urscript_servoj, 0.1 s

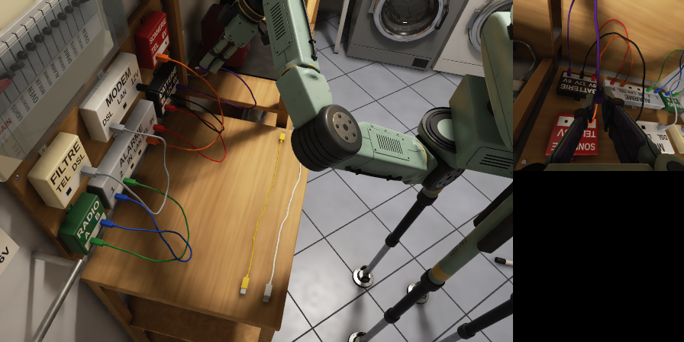R joints -38 117 68 96 -85 -101 -76, 785 -89 307, 54 18 -82, -30 95 1, 12. Torso joints 599. Base. Camera 540 638 873, 9 -60 -79, -97 -22 6
servoj([-0.6710, 2.0395, 1.1907, 1.6804, -1.4828, -1.7603, -1.3279])
rq_move(230)
set_torso([0.599])
set_base([0.000, 0.000, 0.0000])

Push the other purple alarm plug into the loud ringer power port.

servoj([-0.5834, 1.9750, 1.1538, 1.5606, -1.4260, -1.6995, -1.0727])
rq_move(255)
